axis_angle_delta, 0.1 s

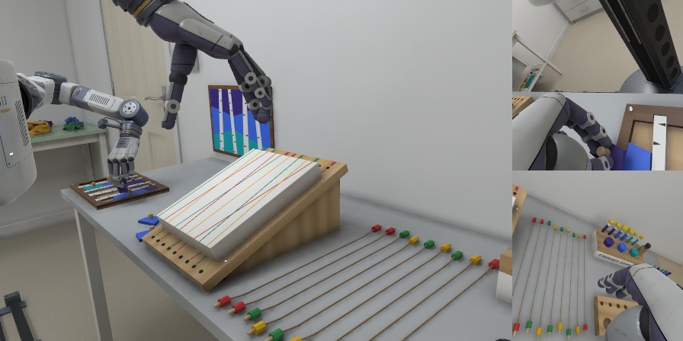R 490 -388 331, 0 0 -100, 100 0 0, 96, tips 15 -12 123, 21 106 124, 4 106 125, -13 107 122, -28 104 102. L 284 318 62, -1 0 -100, 39 92 -1, 6, tips 15 -34 124, 24 -54 125, 6 -56 125, -9 -40 64, -22 -39 57. Base. Camera 423 -898 397, 21 94 -27, 97 -24 -5

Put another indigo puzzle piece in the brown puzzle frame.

right position: 0.0 0.0 0.0; rotation: -0.95 0.30 -0.03 0.1
left position: 1.2 2.9 0.0; rotation: 0.00 0.00 1.00 25.5; gripper: 0.5; thumb: 0.0 -0.2 0.0; index: 0.0 0.0 0.0; middle: 0.0 0.0 0.0; ring: 0.0 0.0 0.0; little: 0.0 0.0 0.0
base: 0.0 0.0 0.0
